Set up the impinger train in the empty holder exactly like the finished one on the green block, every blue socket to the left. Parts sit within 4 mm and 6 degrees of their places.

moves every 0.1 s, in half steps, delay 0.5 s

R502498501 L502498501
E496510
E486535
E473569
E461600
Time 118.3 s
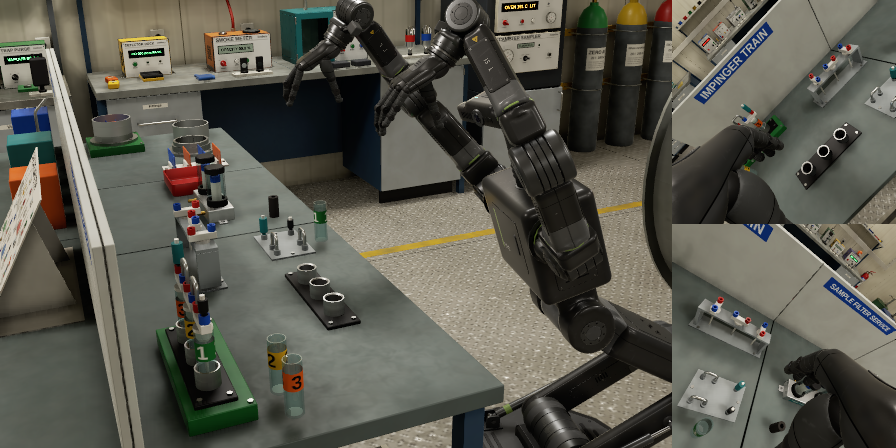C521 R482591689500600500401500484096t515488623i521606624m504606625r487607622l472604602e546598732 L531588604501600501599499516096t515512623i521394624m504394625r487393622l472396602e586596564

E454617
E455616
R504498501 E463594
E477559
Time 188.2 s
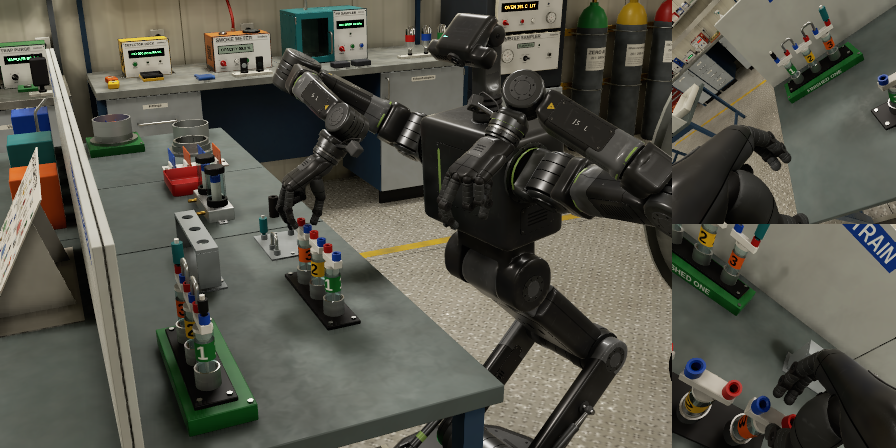C521 R476639618498600499405498469032t515523624i524570626m506570625r490541558l478541552e472577699 L550614546500600500585500552056t515489625i524418625m507418625r490460566l479461560e628600518

R490502517r500500502l500500501
Rr500500502
Rr500500502
hold
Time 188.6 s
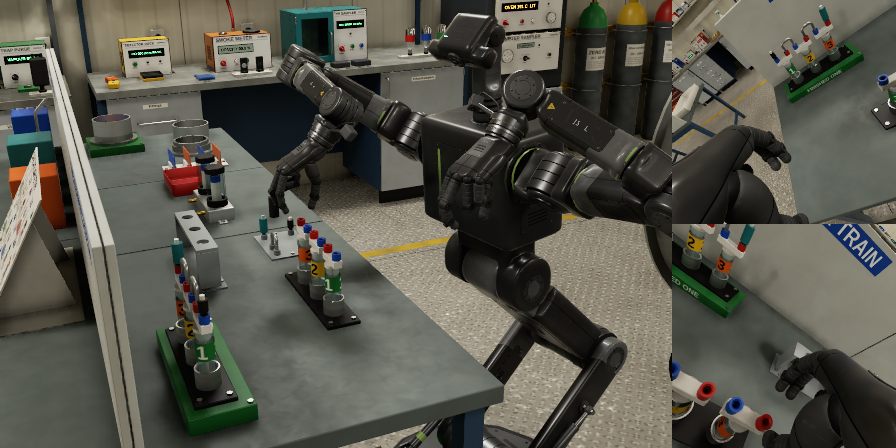C521 R473633624498600499405498469042t515518624i524576625m506575625r490540562l479539558e474576706 L550614546500600500585500552056t515489625i524418625m507418625r490460566l479461560e628600518

hold
B496501497
B485505488
B470511475
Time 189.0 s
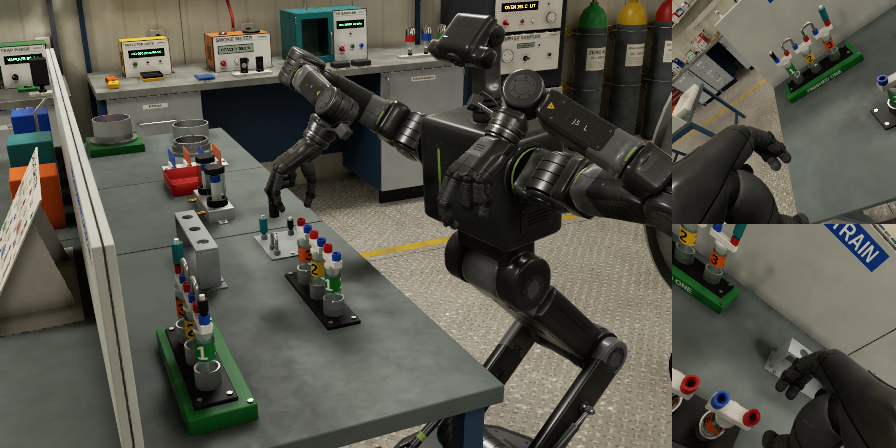C521 R471634627498600499405498469042t515518624i524576626m506575625r490540565l479539559e474578711 L550614547500600500585500552056t515489625i524418625m507418625r490460566l479461560e628600518

B457517464
B450520458
B451519458
B457516463
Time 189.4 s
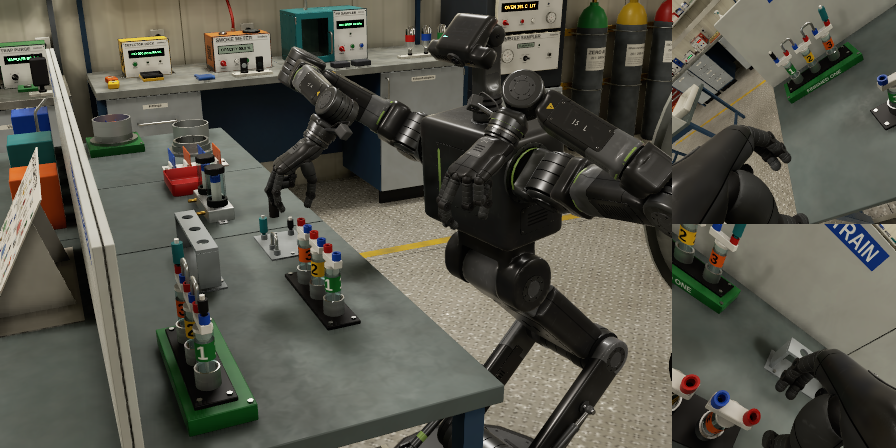C521 R471634627499600500405499469042t515518624i524576626m506575625r490540566l479539559e475578711 L549614547501600500585499552056t515489625i524418625m507418625r490460566l479461560e628600518

B469512473
B485506487
hold
hold
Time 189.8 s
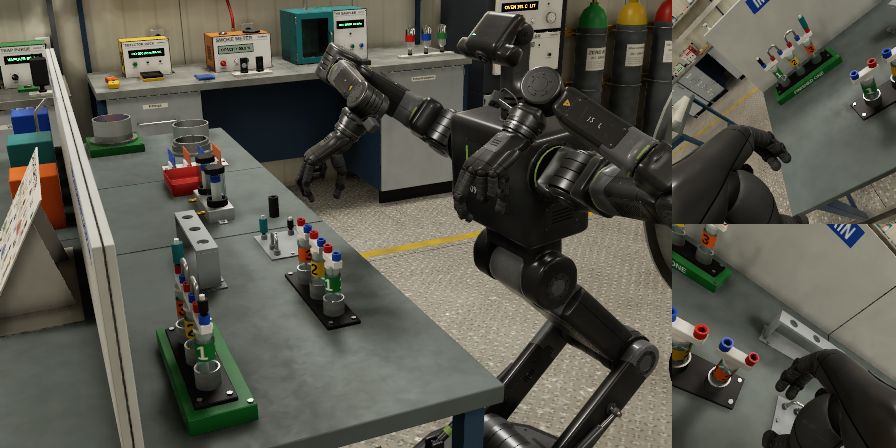C521 R493633644498600499402497481042t515518624i524576626m506575625r490540566l479539559e505577727 L562613555500600500591501542056t515489625i524418625m507418625r490460566l479461560e635600516

hold
hold
hold
hold
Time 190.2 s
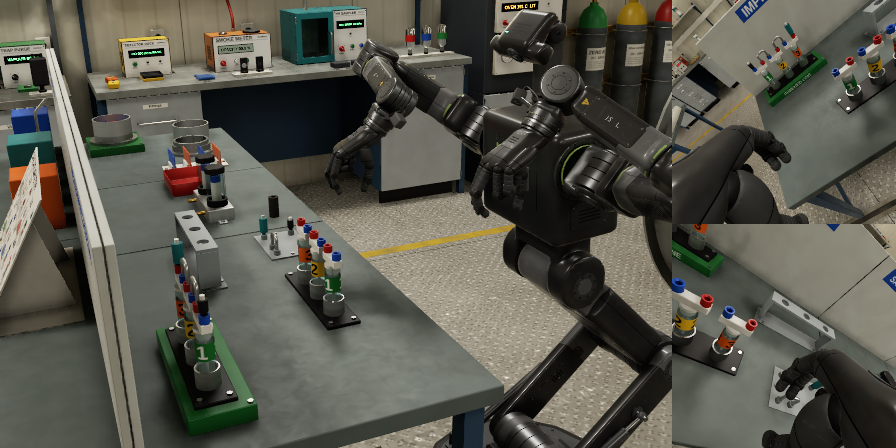C521 R502633649498600500401498486042t515518624i524576626m506575625r490540566l479539559e518578732 L566613557500600500593500537056t515489625i524418625m507418625r490460566l479461560e636599515

hold
hold
R485500511500496506500t500502500i500498500m500499500
R470500522497492514500t500505500i500495500m500496500
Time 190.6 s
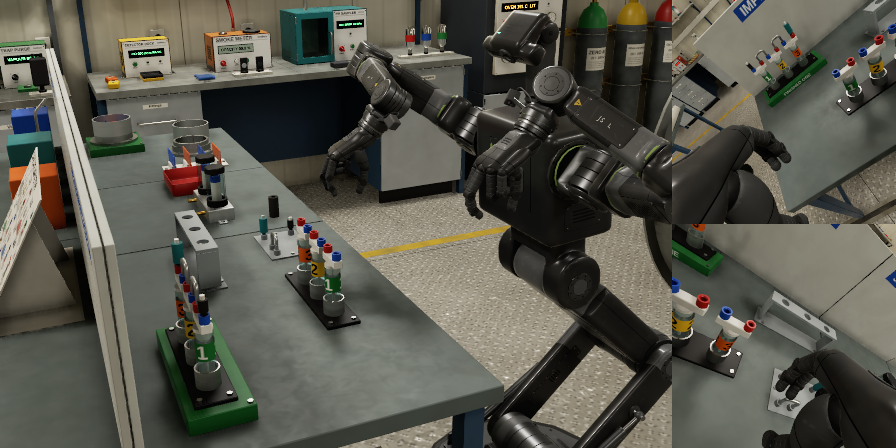C521 R500634649498600500401498486042t515518624i524576626m506575625r490540566l479539559e518578732 L564614557500600500593500537056t515489625i524418625m507418625r490460566l479461560e636600515

R448504538496488520500i500495500
R433510549496488520500t500501500i500499500m500501500
R423520553496488520500t500506499i500497499m500498499r500500499
R420532554494490519500t500501500i500499500m500498500r500500501
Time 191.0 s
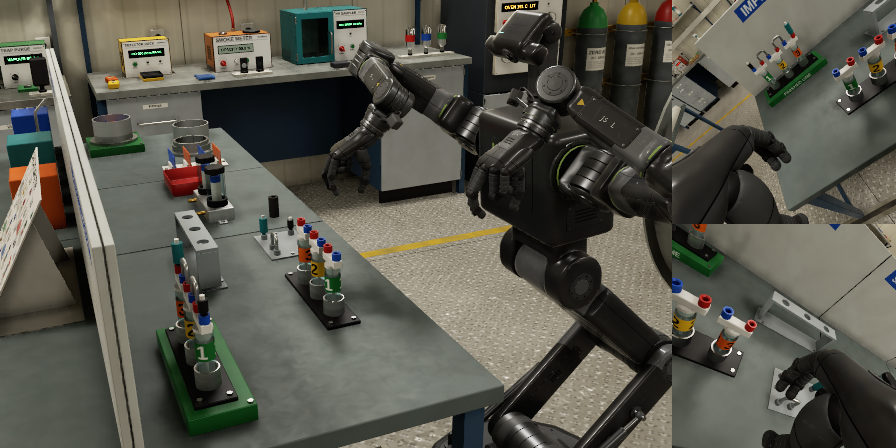C521 R500634650497600500401497485042t515518624i524575626m506575625r490540566l479539559e518578733 L564614557500600500593500537056t515489625i524418625m507418625r490460566l479461560e636600515

R426550550494490519500t500504500i500497500m500498500r499500500e525564562
R435566545494490519500t501511498i499494499m500495499r500500498l500500498e525562555
R453576533494488519500t500501500i500499500m500500501r500501500l501500500e521562545
R469580524492488520500t500497501i500502501m500500501r500500501l500500501e518558531
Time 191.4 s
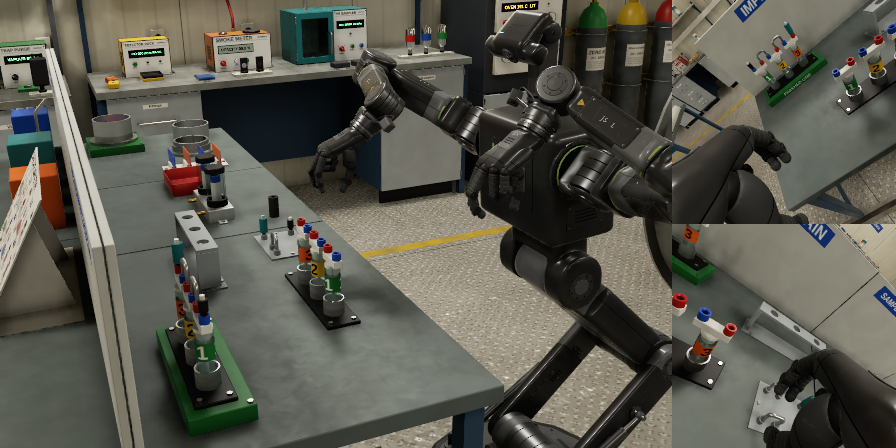C521 R490635656486599497403486478035t515522624i524572626m506573625r490540566l479539559e520584741 L564614557500600500593500537056t515489625i524418625m507418625r490460566l479461560e636600515

R486568514492488520500t499493501i501503501
R497552507493490519500
R502526501496492511500
hold
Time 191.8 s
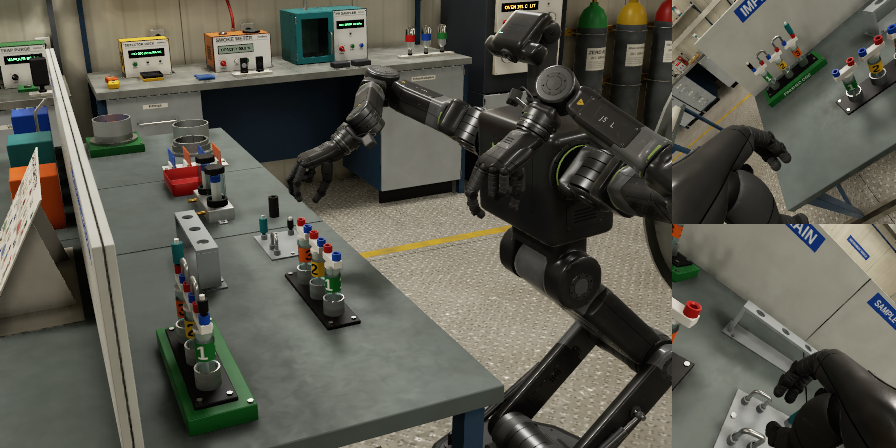C521 R475645665474596492408473472023t516530623i523567625m506568624r490540565l479539558e524596753 L564614557500600500593500537056t515489625i524418625m507418625r490460566l479461560e636600515

hold
hold
hold
hold
